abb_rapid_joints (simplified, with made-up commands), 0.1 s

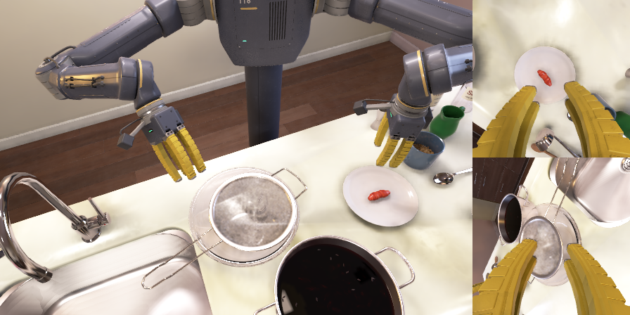R joints 73 54 -63 122 -134 80 -101, 611 -193 1129, 54 42 -73, -37 -66 -65, 46. L joints 82 51 -72 114 -136 129 -86, 527 284 1079, 0 0 -100, -98 19 0, 43. Camera 997 -37 1665, -63 -7 -78, -2 100 -8
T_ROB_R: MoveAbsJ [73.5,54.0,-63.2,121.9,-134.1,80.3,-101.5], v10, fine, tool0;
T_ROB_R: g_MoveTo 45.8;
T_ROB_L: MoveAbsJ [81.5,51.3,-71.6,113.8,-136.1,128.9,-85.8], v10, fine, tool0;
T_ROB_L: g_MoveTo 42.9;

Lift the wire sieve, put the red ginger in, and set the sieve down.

T_ROB_R: MoveAbsJ [63.9,54.2,-59.1,116.6,-135.8,67.1,-97.0], v400, fine, tool0;
T_ROB_R: g_MoveTo 45.1;
T_ROB_L: MoveAbsJ [76.3,51.3,-70.1,111.3,-140.0,127.1,-77.4], v300, fine, tool0;
T_ROB_L: g_MoveTo 42.1;
